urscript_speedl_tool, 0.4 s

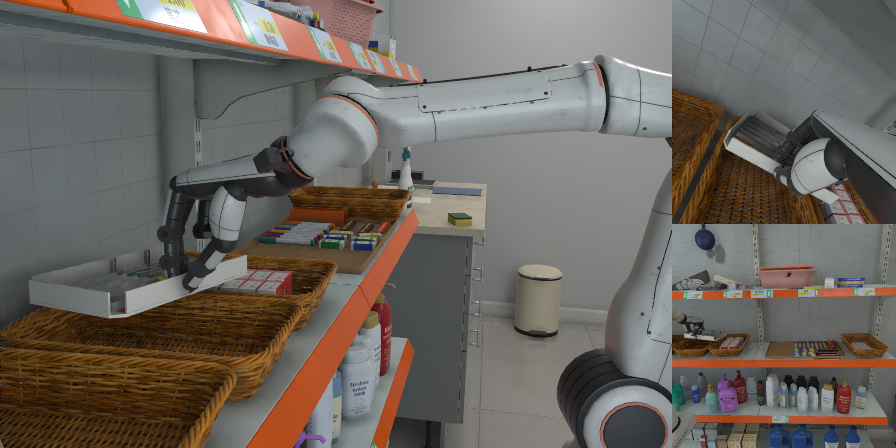R -190 231 832, -32 94 6, -82 -31 48, 0, tips 21 58 176, 34 75 178, 9 76 178, -14 61 79, -31 60 72. Base. Camera 357, 0 19 98, 100 -1 0

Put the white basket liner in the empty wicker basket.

speedl(in_tool([0.041, 0.009, 0.011, -0.06, -0.19, 0.53]), a=5)
rq_move(255)
set_thumb([0.001, -0.002, 0.002])
set_index([0.000, 0.000, 0.000])
set_middle([0.001, -0.002, -0.002])
set_ring([0.000, 0.000, 0.000])
set_little([0.000, 0.000, 0.000])
set_base([0.000, 0.000, 0.000])
